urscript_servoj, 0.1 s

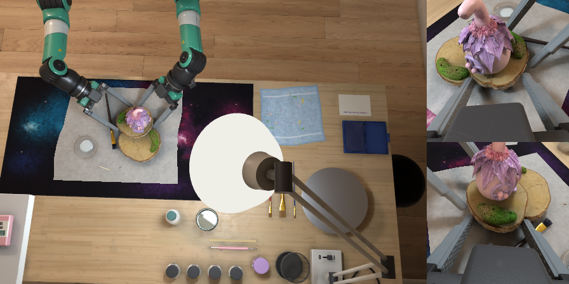R joints -1 37 61 -138 71 119, 545 -39 34, 41 64 -65, 84 -54 0, 79. L joints 1 38 59 -136 72 116, 545 47 34, 39 -65 -65, -86 -52 0, 79. Torso joints 249. Base. Camera 955 216 1203, -25 3 -97, 9 100 1
servoj([-0.0095, 0.6424, 1.0657, -2.4020, 1.2417, 2.0705]) # right
rq_move(2) # right
servoj([0.0135, 0.6619, 1.0300, -2.3809, 1.2625, 2.0228]) # left
rq_move(3) # left
set_torso([0.249])
set_base([0.000, 0.000, 0.0000])

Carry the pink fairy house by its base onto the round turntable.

servoj([-0.0145, 0.6501, 1.1014, -2.4002, 1.2803, 2.0938]) # right
rq_move(10) # right
servoj([0.0086, 0.6675, 1.0725, -2.3796, 1.3024, 2.0514]) # left
rq_move(13) # left
